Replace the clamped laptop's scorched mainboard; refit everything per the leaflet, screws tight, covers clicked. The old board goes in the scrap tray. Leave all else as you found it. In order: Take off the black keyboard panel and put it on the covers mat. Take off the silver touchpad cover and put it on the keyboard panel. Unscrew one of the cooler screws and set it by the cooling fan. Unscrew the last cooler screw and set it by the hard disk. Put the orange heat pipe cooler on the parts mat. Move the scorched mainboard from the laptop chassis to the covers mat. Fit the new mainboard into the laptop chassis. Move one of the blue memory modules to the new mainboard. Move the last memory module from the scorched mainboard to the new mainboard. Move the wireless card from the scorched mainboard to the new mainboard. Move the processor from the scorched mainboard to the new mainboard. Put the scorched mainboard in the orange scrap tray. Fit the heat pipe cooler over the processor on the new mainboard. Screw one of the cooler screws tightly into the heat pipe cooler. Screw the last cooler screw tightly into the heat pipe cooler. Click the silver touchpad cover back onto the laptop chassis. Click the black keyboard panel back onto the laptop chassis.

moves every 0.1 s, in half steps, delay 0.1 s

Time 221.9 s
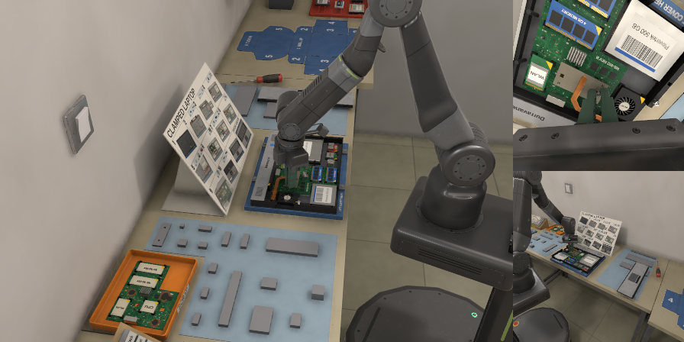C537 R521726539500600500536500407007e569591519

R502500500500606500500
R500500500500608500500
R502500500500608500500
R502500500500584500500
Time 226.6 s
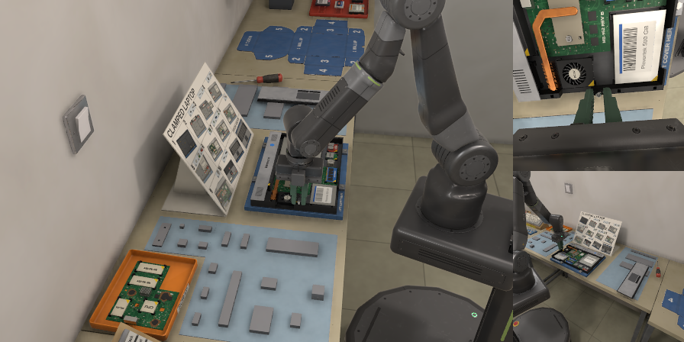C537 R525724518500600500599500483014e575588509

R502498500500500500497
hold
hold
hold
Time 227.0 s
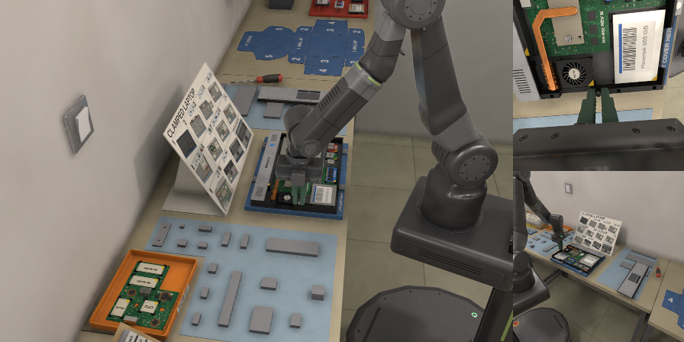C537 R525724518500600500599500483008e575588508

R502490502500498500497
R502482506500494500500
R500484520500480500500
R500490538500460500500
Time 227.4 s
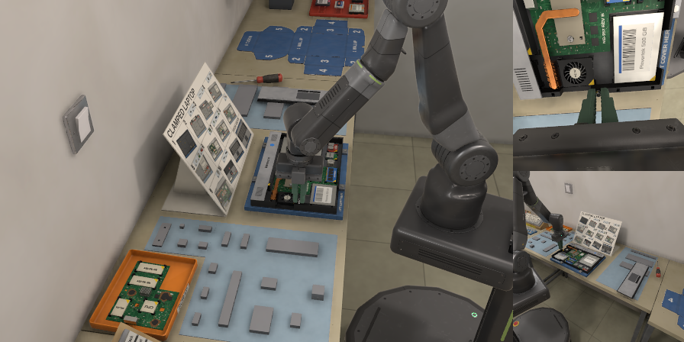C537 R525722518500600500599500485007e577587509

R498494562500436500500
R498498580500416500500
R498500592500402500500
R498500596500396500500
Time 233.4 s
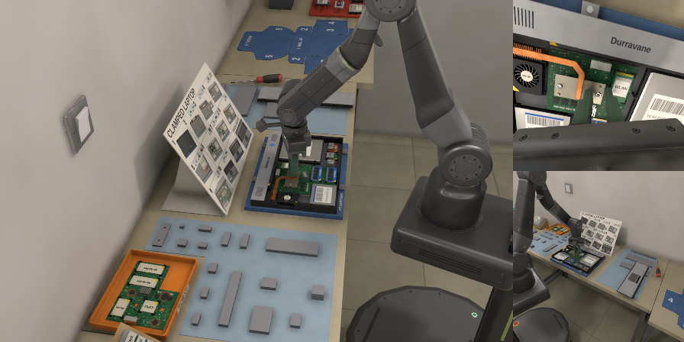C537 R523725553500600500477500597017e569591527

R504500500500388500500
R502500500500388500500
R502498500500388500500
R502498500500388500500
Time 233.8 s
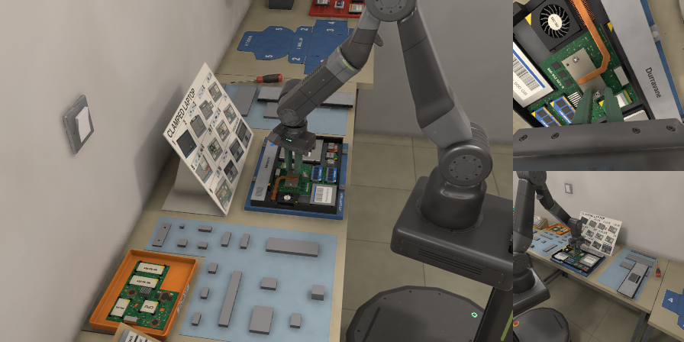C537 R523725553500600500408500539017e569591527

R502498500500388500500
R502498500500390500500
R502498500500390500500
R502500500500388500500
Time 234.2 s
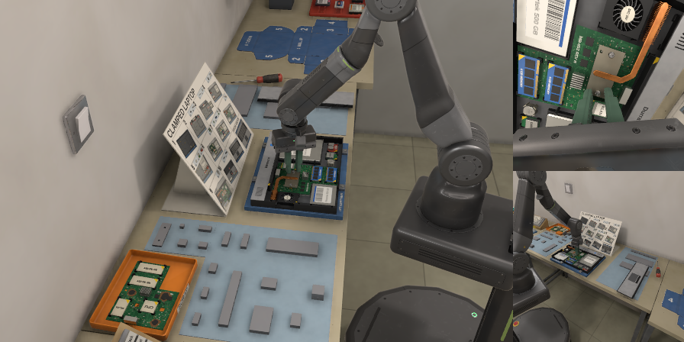C537 R523725553500600500405500468017e569591527

R502500498500388500500
R502498498500388500500
R502498500500388500500
R502498500500388500500
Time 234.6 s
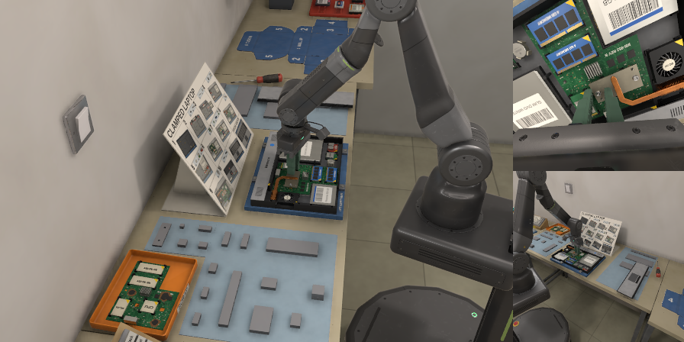C537 R523725553500600500461500408017e570591526

R502500500500388500500
R502500500500390500500
R502498500500390500500
R502498500500388500500
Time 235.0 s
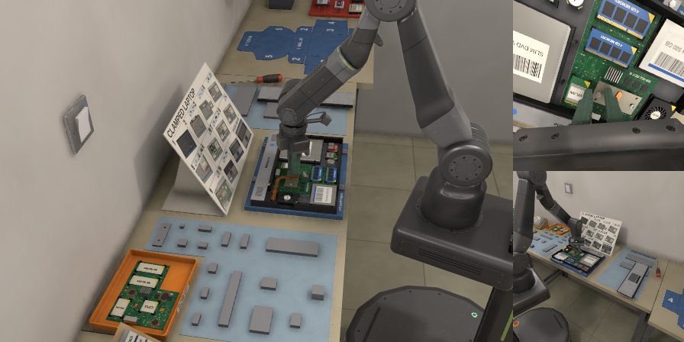C537 R523725553500600500541500409017e569591527

R500498500500388500500
R500500500500388500500
R502500500500388500500
R502498500500388502500
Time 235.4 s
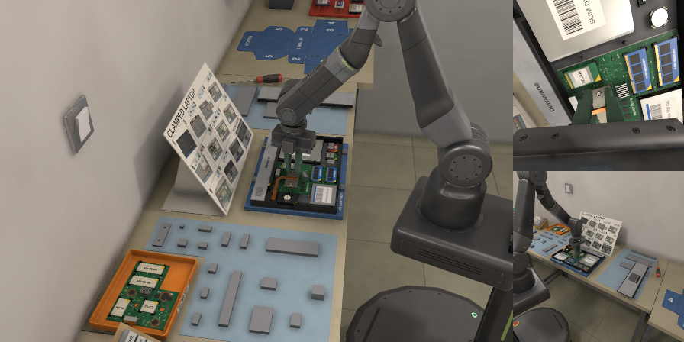C537 R523725553500600500595499470017e569591527

R502498498500388502500
R502498498500390500500
R502500500500390500500
R502500500500388500500
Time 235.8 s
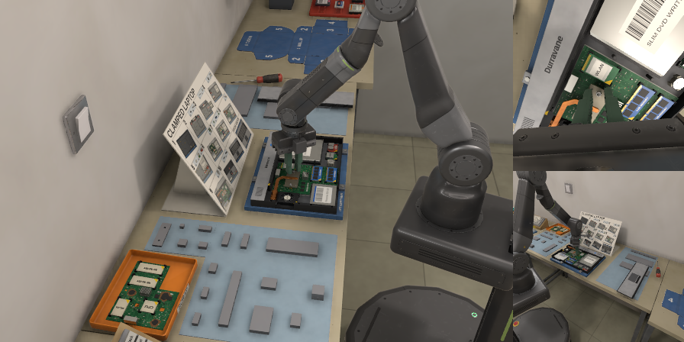C537 R523725553500600500587500550017e569591526

R502500500500396500500
R502500500500434500500
hold
hold
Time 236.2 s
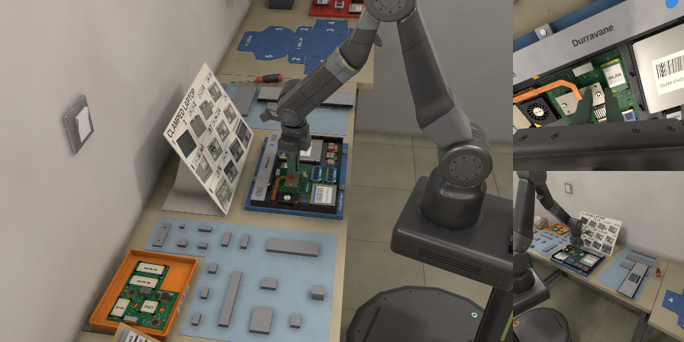C537 R523726553500600500543500590017e569591527

R502498500500500502483
hold
R502498500500500500500
hold
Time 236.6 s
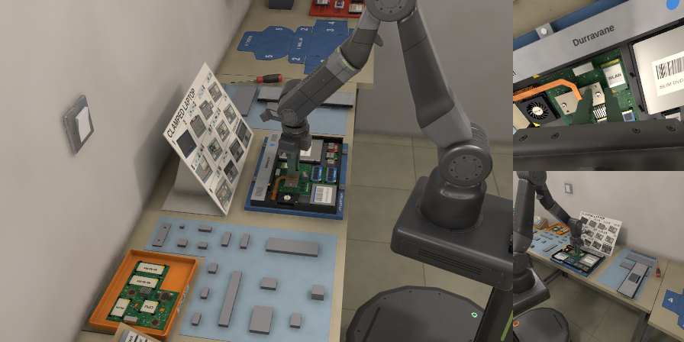C537 R523725553500600500542500591009e569591527

R502500500
hold
R502500500500508500500
R502500500500546500500
R502500500500588500500
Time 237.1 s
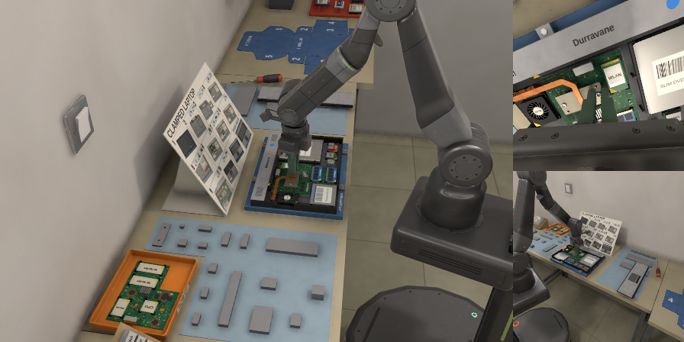C537 R523725553500600500548500588007e569591527

R502500500500608500500
R502500500500612500500
R502500500500612500500
R502500500500612500500
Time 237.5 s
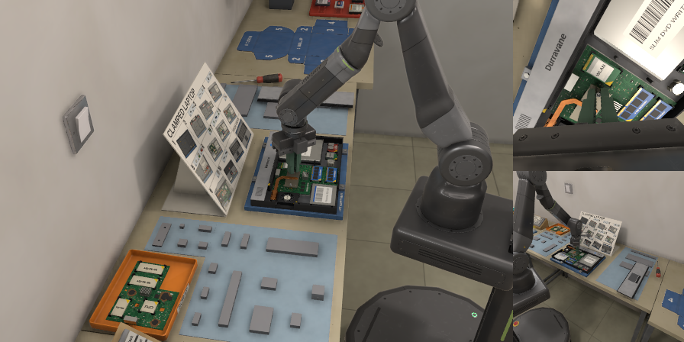C537 R523725553500600500593500537007e569591527

R502500500500612500500
R500500500500612500500
R500500500500612500500
R500500500500612500500
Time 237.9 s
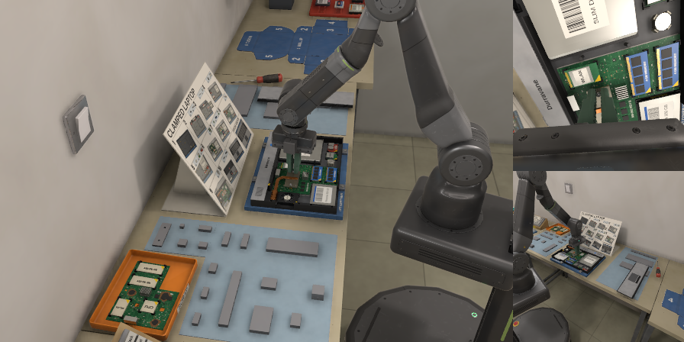C537 R523726553500600500590500456007e569591527

R500500500500610500500
R500500500500612500500
R500500500500612500500
R500500500500612500500
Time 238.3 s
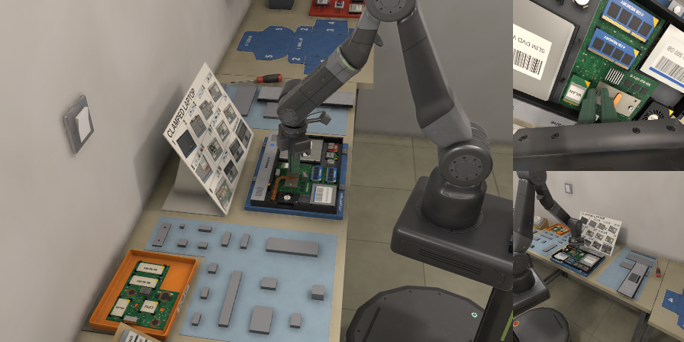C537 R523726553500600500527500404007e569591527

R500500500500612500500
R500500500500612500500
R500500500500612500500
R500500502502612500500
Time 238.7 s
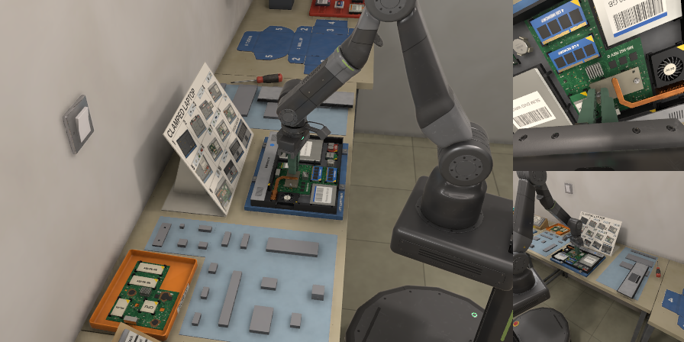C537 R523726553500600500447500415007e569591527

R500500502502612500500
R500500502500610500500
R500500502500612500500
R500500502502612500500
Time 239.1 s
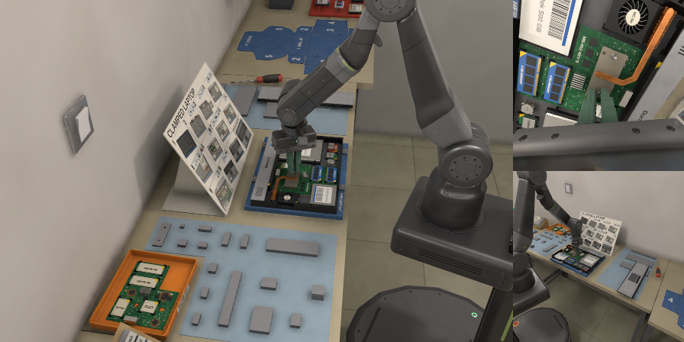C537 R523726553500600499400500492007e569591527

R500500502502612500500
R502500502500612500500
R502500502500612500500
R502500502502612500500
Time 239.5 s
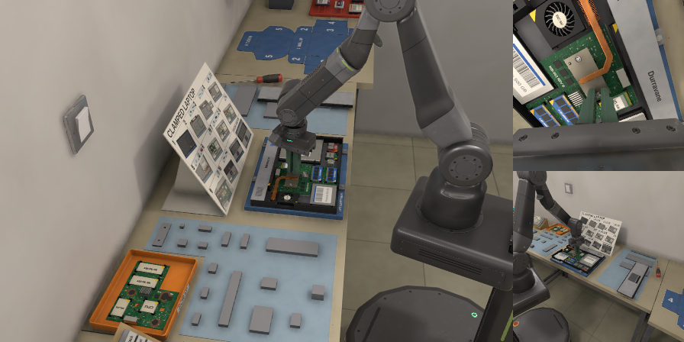C537 R523726553500600500421501561007e569591527

R502500502502612500500
R502500502502606500500
R502500500500566500500
R502500500500524500500
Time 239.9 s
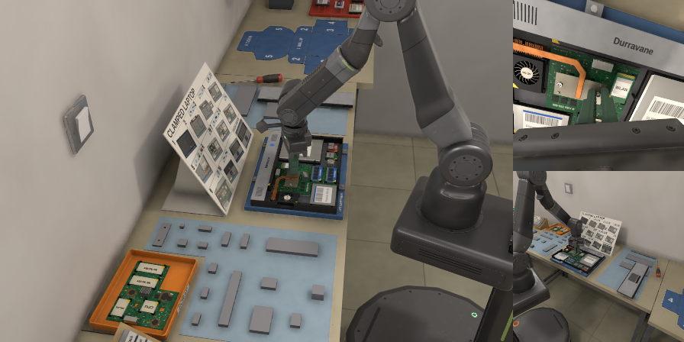C537 R523726553500600500497500600007e569591527

hold
hold
R502500500500498500510
hold
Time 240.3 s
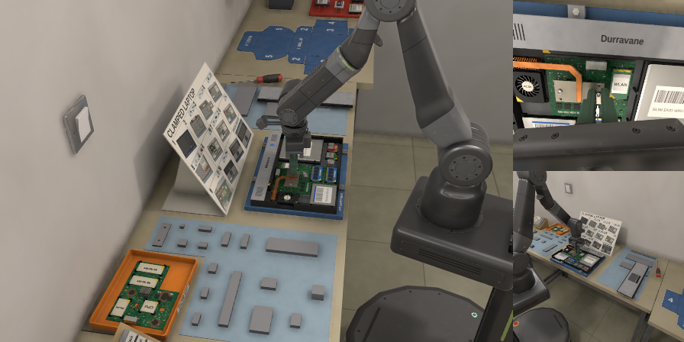C537 R523726553500600500501500600007e569591527

hold
hold
hold
hold
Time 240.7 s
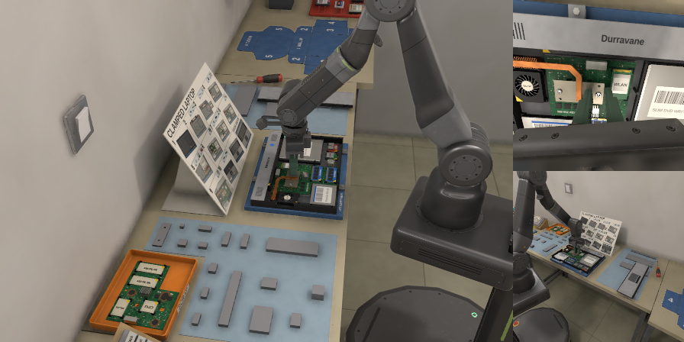C537 R523726553500600500500500600017e569591527

R502498500500494500500
R502498500500454500500
R502496500500412500500
R502496500500392500500
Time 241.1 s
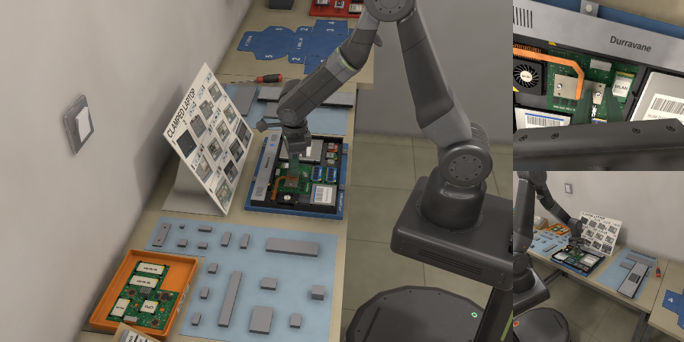C537 R523726553500600500477500597017e569591527

R500496500500388500500
R500498500500388500500
R502498500500388500500
R502500500500388500500
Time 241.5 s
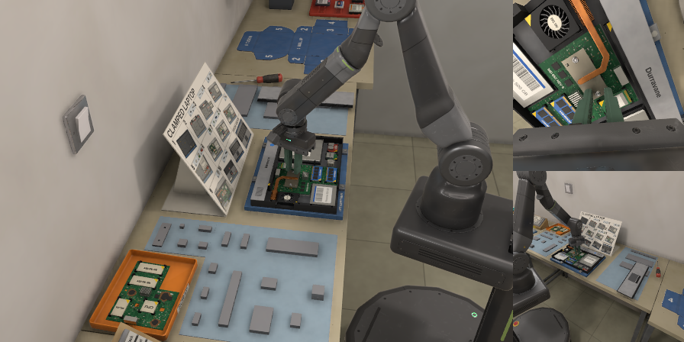C537 R523725553500600500413500549017e569591527

R502500500500388500500
R502500500498390500500
R502498500498390500500
R502498500500388500500
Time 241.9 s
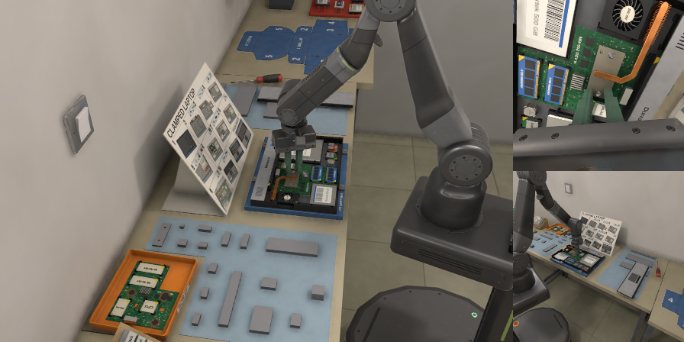C537 R523725553500600500405500469017e569591527

R502498498500388500500
R502498498500388500500
R502498500500388500500
R502500500500388500500
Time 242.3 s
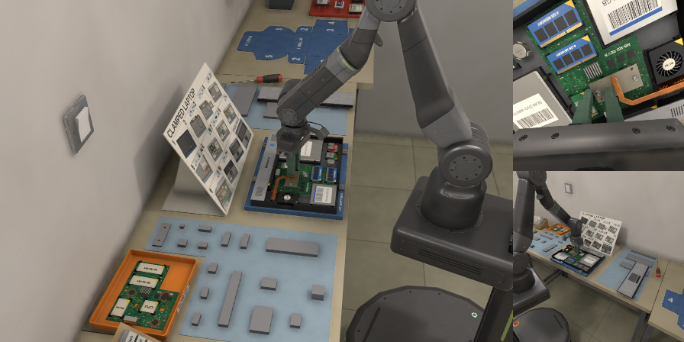C537 R523725553500600500460500408017e569591526

R502500500500388500500
R502498500500388500500
R500498500500388500500
R500498500500388500500
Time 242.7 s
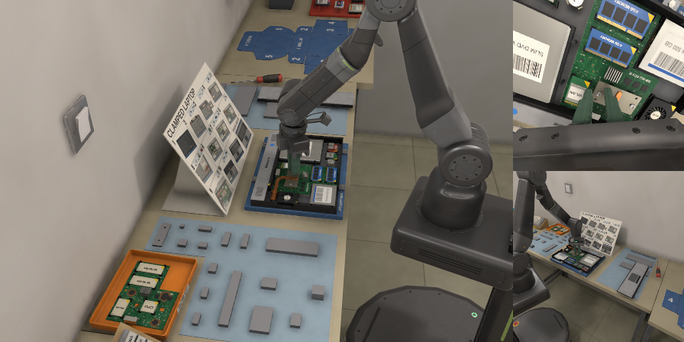C537 R523725553500600500551500414017e569591526

R502500500500388500500
R502500500500388500500
R502498500500390500500
R502498500500390500500
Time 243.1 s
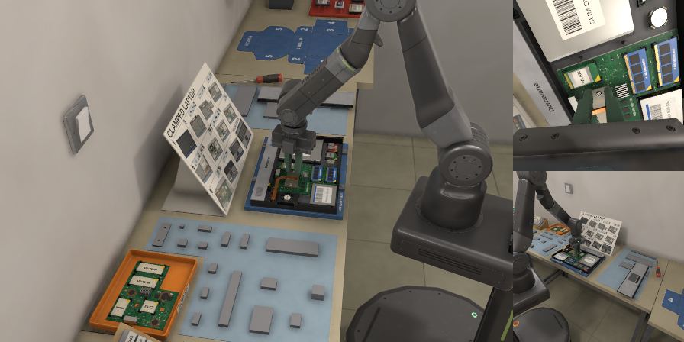C537 R523725553500600500595500470017e569591526

R502498500498388500500
R502500500498388500500
R502500500500388500500
R502500498500388502500
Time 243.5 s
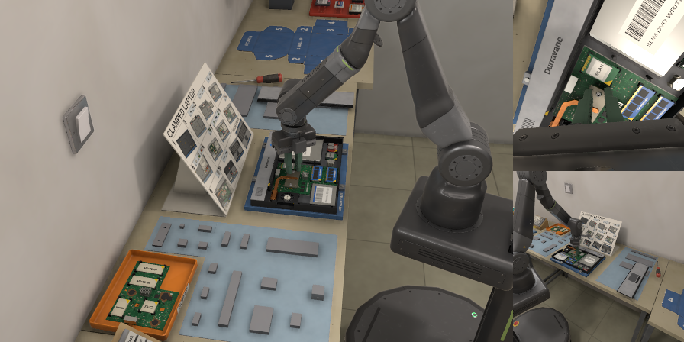C537 R523725553501600500581500559017e569591527

R502500498500396502500
R502500500500434500500
hold
hold
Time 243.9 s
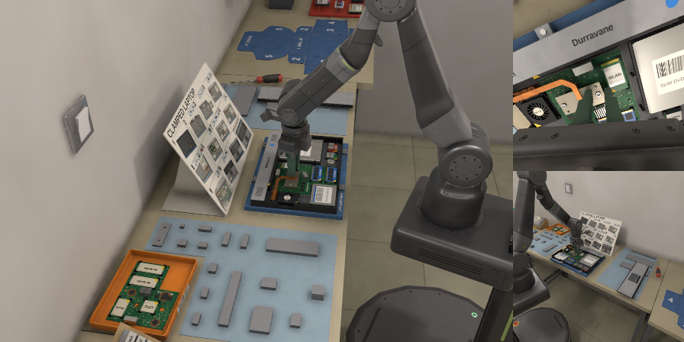C537 R523726553500600500543500590017e569591527

hold
R502500500500500500483
hold
hold
hold
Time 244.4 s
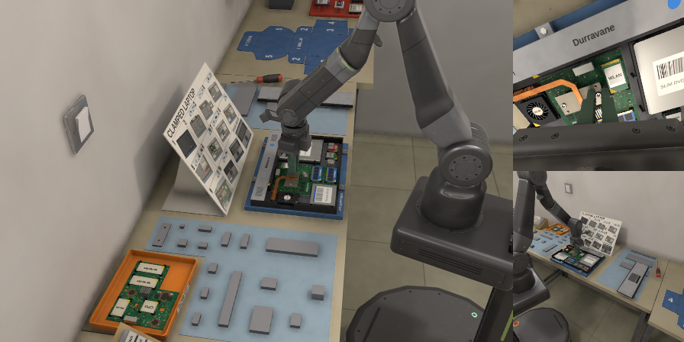C537 R523726553500600500543500590007e569591527

hold
hold
R502498500500524500500
R502498500500570500500
R502498500500602500500
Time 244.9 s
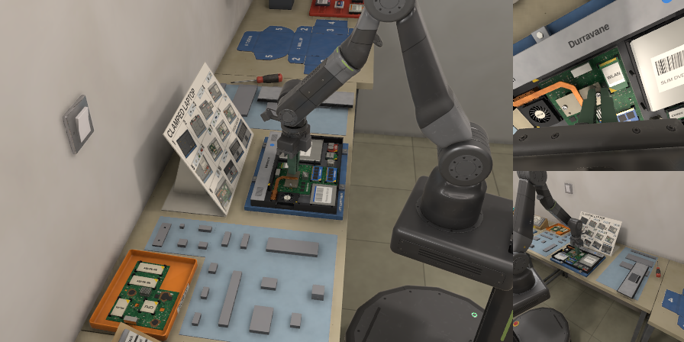C537 R523726553500600500555500584006e569591527

R500498500502610500500
R500498500502610500500
R500498500500612500500
R500498502500612500500
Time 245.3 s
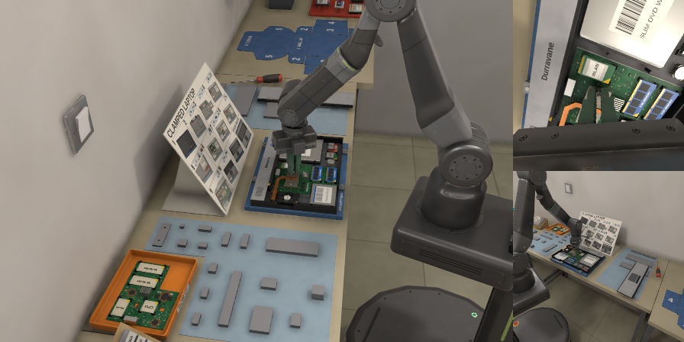C537 R523726553500600500598500517007e569591527

R502498502500612500500
R502498502500612500500
R502498500500614500500
R502498500500614498500
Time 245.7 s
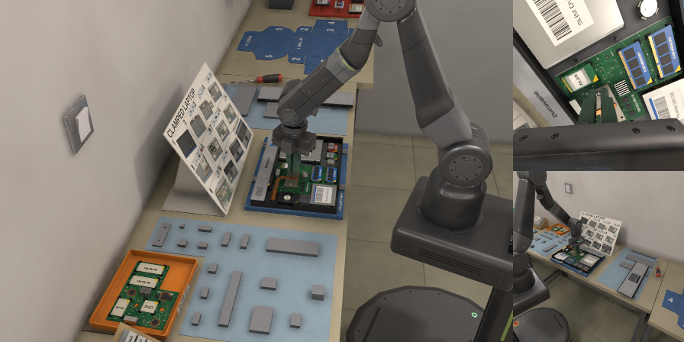C537 R523726553499600500579500439006e569591527

R502498500500612498500
R502498500500612500500
R500498500500612500500
R500498500500612500500
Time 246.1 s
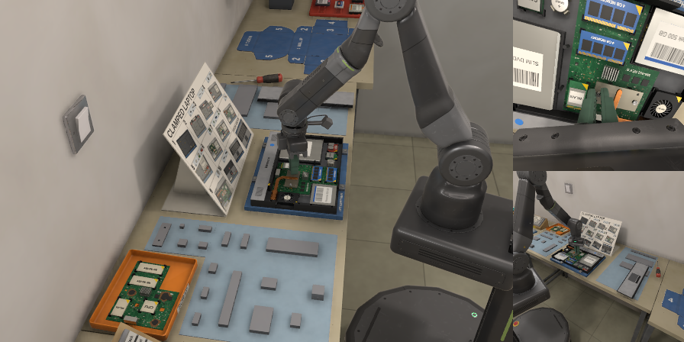C537 R523726553500600500507500400007e569591527

R500498500500612500500
R500498500500612500500
R500498502500612502500
R500498502500612502500
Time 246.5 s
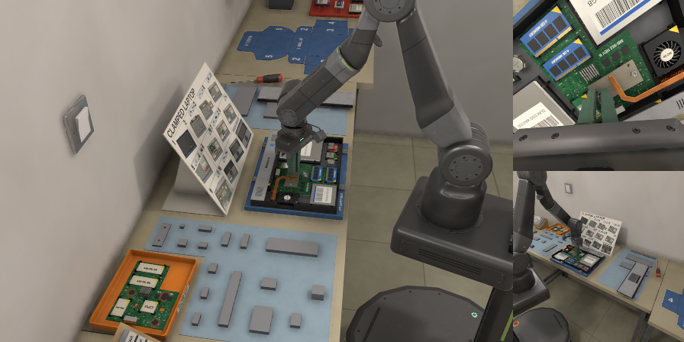C537 R523726553501600500431500428007e569591527

R500498502502612500500
R500498502502612500500
R500498502500612500500
R500498502500612500500
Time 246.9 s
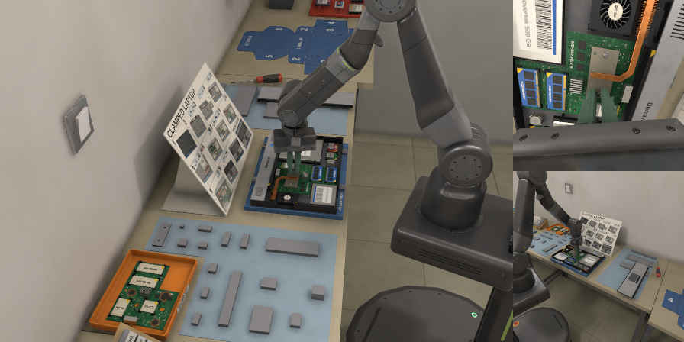C537 R523726553500600500400500503007e569591527

R502498502500612500500
R502498502500612500500
R502500502500612498500
R502500502500614498500
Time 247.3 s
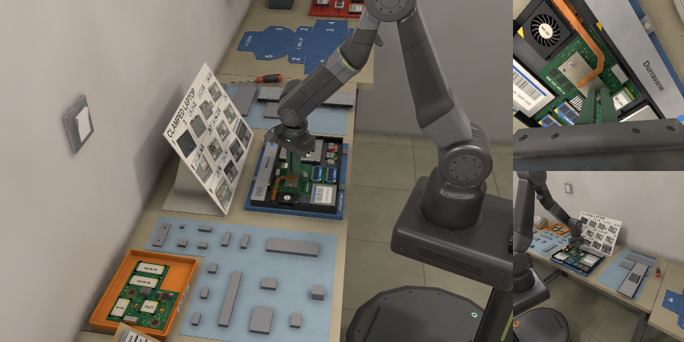C537 R523726553499600500435500576007e569591527

R502500502500614498500
R502500502500592498500
R504500502500546498500
hold
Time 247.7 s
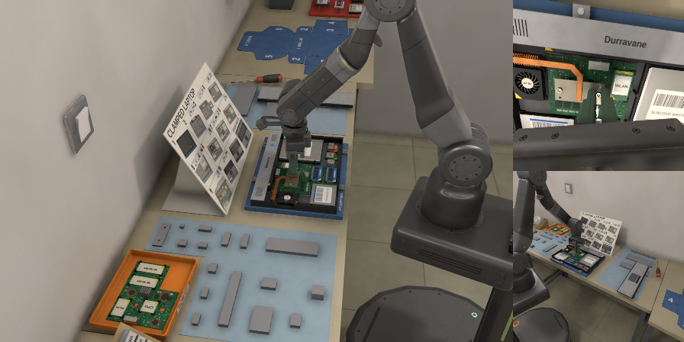C537 R523726553500600499499501600007e569591527

hold
R504500500500500498510
hold
R504500500502498500500
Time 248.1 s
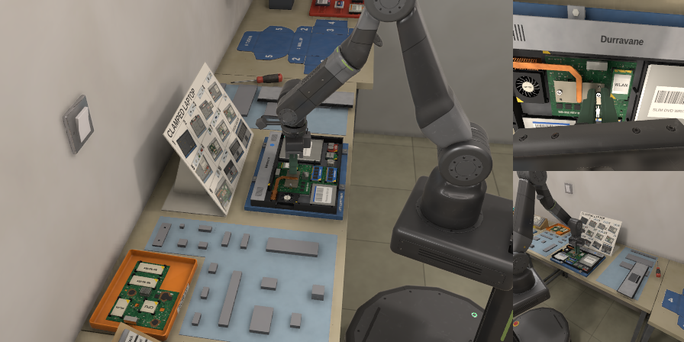C537 R523726553500600499502501600007e569591527

R502500500
R502498500500492500500
R502498500500454500500
R502496500500412500500
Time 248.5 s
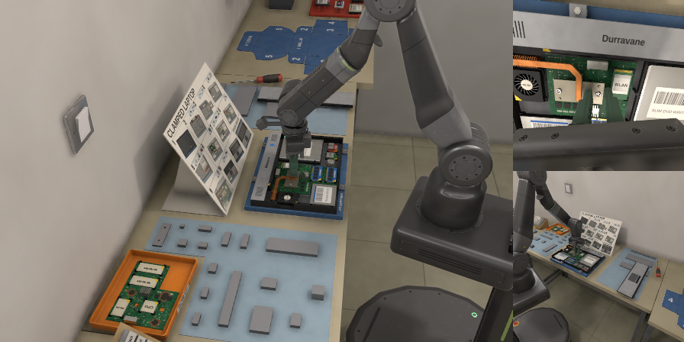C537 R523726553500600500487500599017e569591527

R502496500500392500500
R500496500500388500500
R500498500500388500500
R502498500500388500500
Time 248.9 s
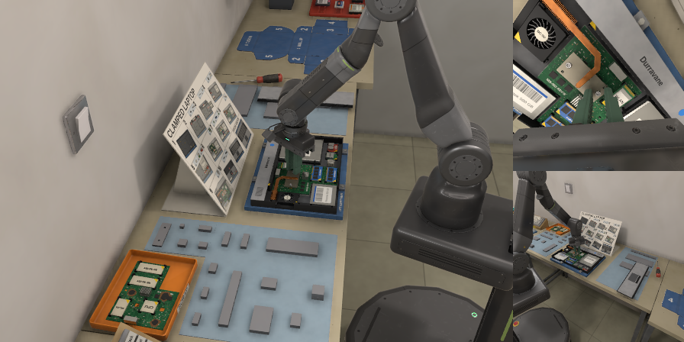C537 R523725553500600500425500566017e569591527

R502500500500388500500
R502498500500388500500
R502498500500388500500
R502498500500388500500
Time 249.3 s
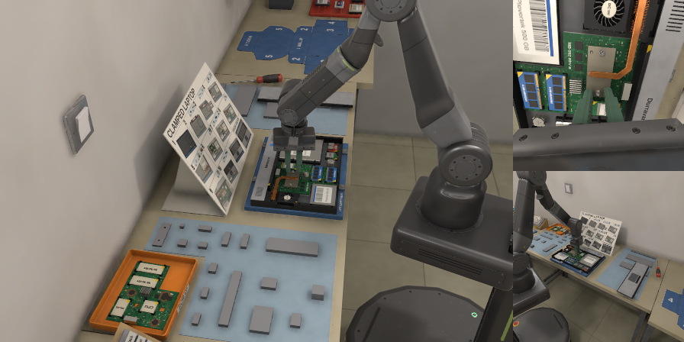C537 R523725553500600500401500488017e569591526

R502500498500388500500
R502500498500388500500
R502500500500390500500
R502500500500396500500
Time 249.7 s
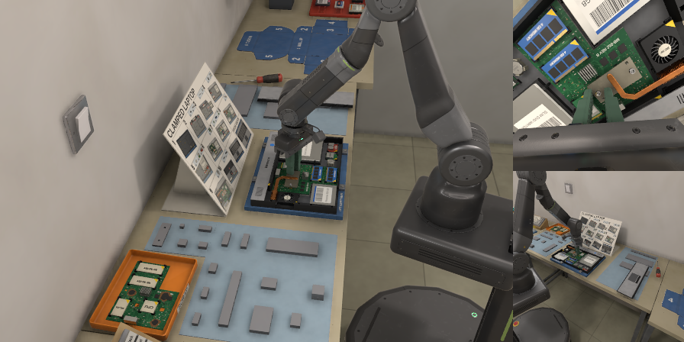C537 R523725553500600500442500419017e569591526

R502502500500434500500
hold
hold
R502498500500500500500
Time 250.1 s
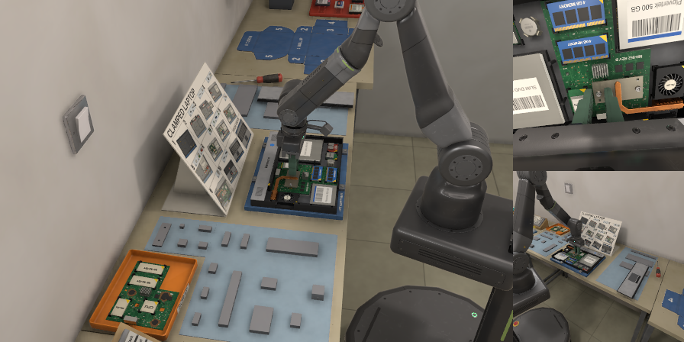C537 R523726553500600500478500402017e569591527

R502498500500500500483
hold
hold
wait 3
R502500500500524500500
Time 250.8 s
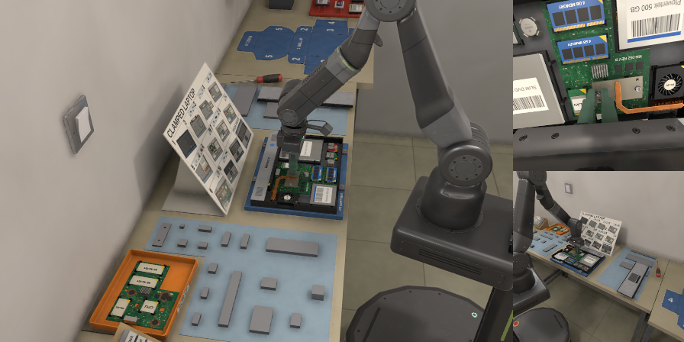C537 R523726553500600500478500403007e569591527

R502500500500568500500
R502500500500600500500
R502500500500610500500
R502500500500612500500
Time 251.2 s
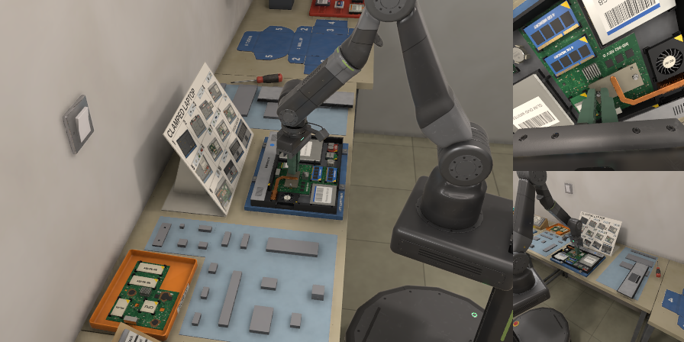C537 R523726553500600500431500428007e569591527

R500500502500614500500
R500500502500614500500
R500500502500612500500
R500500502500612500500
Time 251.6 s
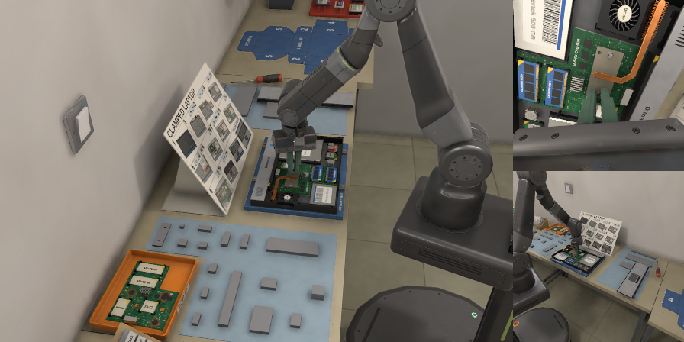C537 R523726553500600500400500503007e569591527

R502500502500612500500
R502500502500612498500
R502500502500612498500
R502500502500612498500
